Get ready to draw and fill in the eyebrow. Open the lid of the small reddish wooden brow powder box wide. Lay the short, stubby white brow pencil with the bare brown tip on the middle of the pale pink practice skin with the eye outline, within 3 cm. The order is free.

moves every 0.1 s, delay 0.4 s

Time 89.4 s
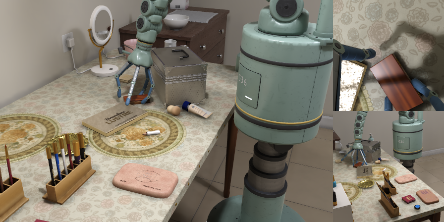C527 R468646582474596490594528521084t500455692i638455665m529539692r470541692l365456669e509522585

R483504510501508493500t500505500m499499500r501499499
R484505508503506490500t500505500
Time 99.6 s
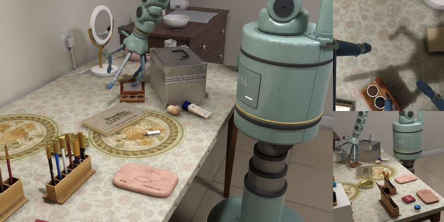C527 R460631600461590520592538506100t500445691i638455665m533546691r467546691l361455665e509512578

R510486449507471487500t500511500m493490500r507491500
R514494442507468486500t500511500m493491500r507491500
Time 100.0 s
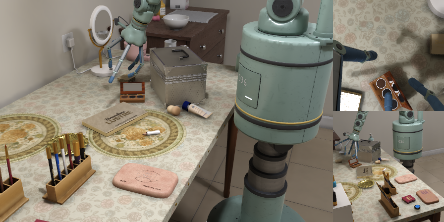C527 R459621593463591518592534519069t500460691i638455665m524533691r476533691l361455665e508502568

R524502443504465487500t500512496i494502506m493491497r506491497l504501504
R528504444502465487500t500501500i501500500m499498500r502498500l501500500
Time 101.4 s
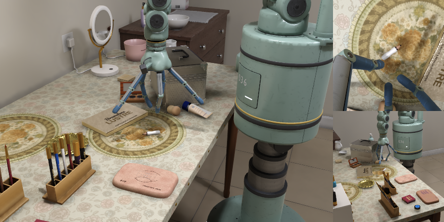C527 R495629519499600501475498597032t500478691i636456668m513518691r487518692l362455665e509499518

R500500500
hold
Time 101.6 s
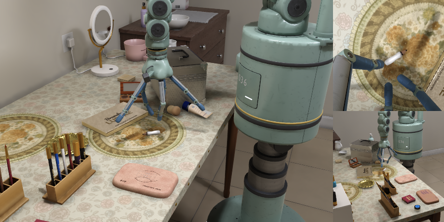C527 R495634518500600501472499596032t500477691i636456668m513518691r487518692l362455666e507504518

R499501500
R498504500
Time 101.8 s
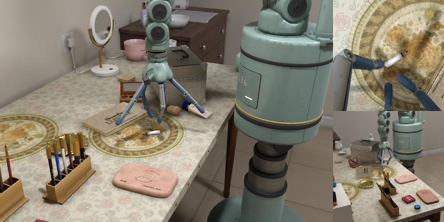C527 R495636518500600500472500596032t500477691i636456668m513518691r487518692l362455666e507505518

R496507499500501500500
R494511499
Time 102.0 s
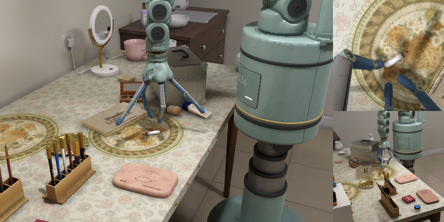C527 R495636518500600500472500596032t500477691i636456668m513518691r487518692l362455666e507505519

R492515500500501500500
R492518500500501500500
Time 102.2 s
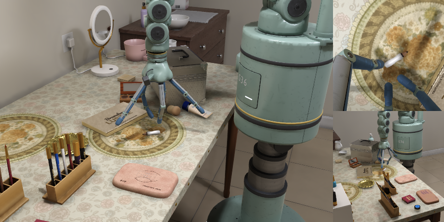C527 R495636518500600500472500596032t500477691i636456668m513518691r487518692l362455666e506506519

R494519500500501500500
R498517500
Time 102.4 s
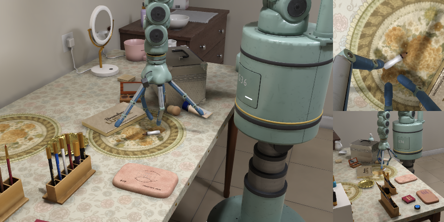C527 R494638518500600500473500596032t500477691i636456668m513518691r487518692l362455666e506507518

R498513500
R499509500
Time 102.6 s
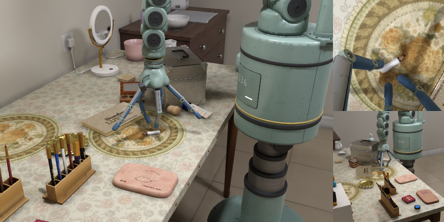C527 R492641518500600500474500597032t500477691i636456668m513518691r487518692l362455666e504510518

R499506500
R499503500
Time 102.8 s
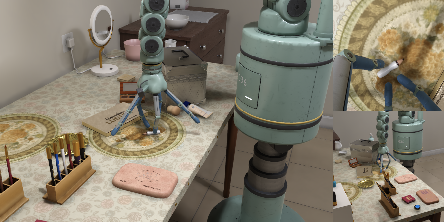C527 R492646518501600500474500597032t500477691i636456668m513518691r487518692l362455666e502514518

hold
Rt500505500i502499498m497497500r503496500
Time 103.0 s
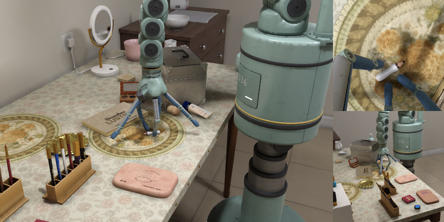C527 R491648518501600500474500597032t500477691i636456668m513518691r487518692l362455666e501517518

hold
Rt500505500r503496500
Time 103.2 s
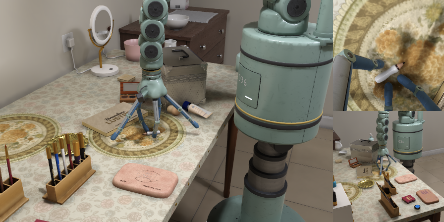C527 R491649518501600500474500597032t500477691i636456668m513518691r487518692l362455666e501518518

Rt500505500m497496500r503495500
Rt500505500r503495500
Rt500505500m497497500r504495500
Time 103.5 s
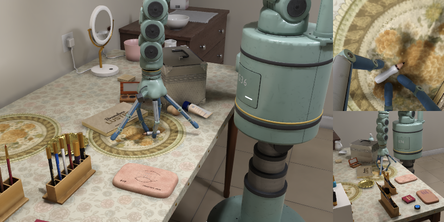C527 R491649518500600500475500597031t500478692i636456668m513517691r487518692l362455666e501519518

R500501500t500505500m497496500r504495499
Rt500501500r504495499
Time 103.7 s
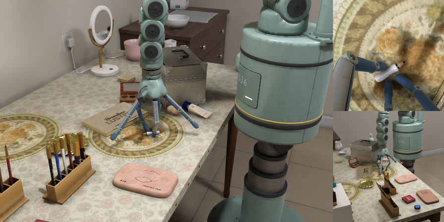C527 R491649518500600500474500597024t500482691i637456667m511515691r489515692l362455666e501519518

Rt500503499m499499500r502497499
Rt500508497i500500499m497496498r504494498l503501502
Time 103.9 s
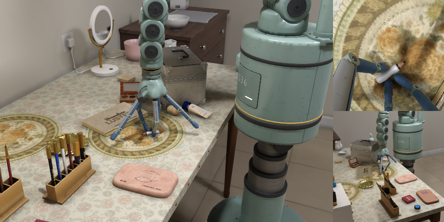C527 R491649518500600500474500597018t500486691i637456667m509513691r491513692l362455666e501519518

Rt500512495i496501504m495493496r506491496l507502507
Rt500514494i491503507m494491495r507490495l509503508
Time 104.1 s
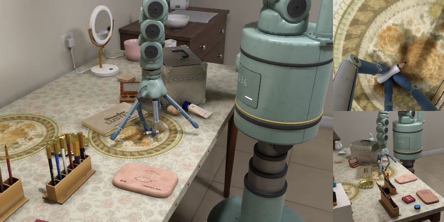C527 R491649518500600500474500597015t500487692i637456667m508512691r492512692l362455666e501519518

Ri491503507m494492496l509503507
Rt500513495i491503507l509503507
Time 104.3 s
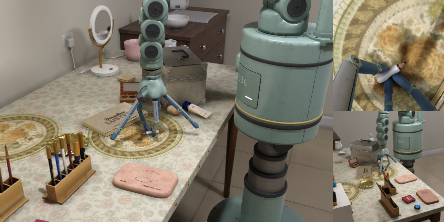C527 R491649518500600500474500597014t500487692i637456667m508511692r492511692l362455666e501519518

Ri491503507l509503507
Ri490503506l510503506
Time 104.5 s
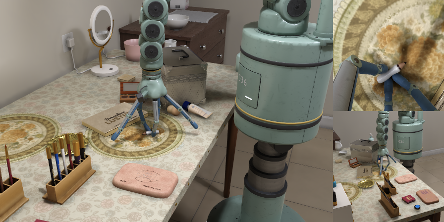C527 R491649518500600500474500597013t500488692i634456669m508511692r492511692l364456667e501519518

Ri492503505l510503506
R500498499i494502504l510503506
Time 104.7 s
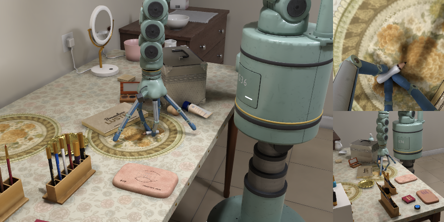C527 R491649518500600500474500597012t500488691i627459675m507510691r493510691l371458674e501519518

R500494499i492503504l510503505
R500486498i494502503l510503505
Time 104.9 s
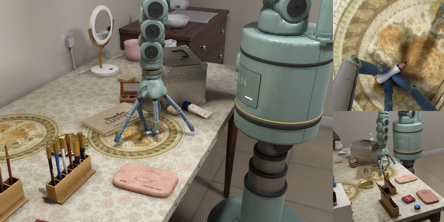C527 R491649518500600500474500597012t500488692i623460679m507510691r493510691l376460677e501519518

R500478496
R500470490i495501502l504501502
